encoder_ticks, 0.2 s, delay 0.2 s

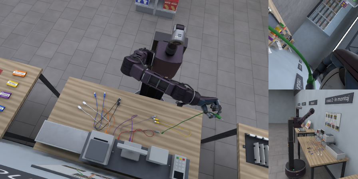R joints 132 12 -99 87 -3 11 47, 459 232 1550, 72 69 -9, -69 73 0, 2, tips 16 28 91, 15 47 92, 6 38 53, -8 36 47, -18 35 42. Torso joints 833. Base. Camera 738 -122 2210, -43 -4 -90, -22 97 6
3553,2185,922,3037,2014,2173,2583,2,16,28,91,15,47,92,6,38,53,-8,36,47,-18,35,42,833,0,0,2048

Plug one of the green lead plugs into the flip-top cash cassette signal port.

3552,2186,922,3038,2013,2170,2582,0,18,51,73,21,25,73,6,38,53,-8,36,46,-18,35,42,833,0,0,2048
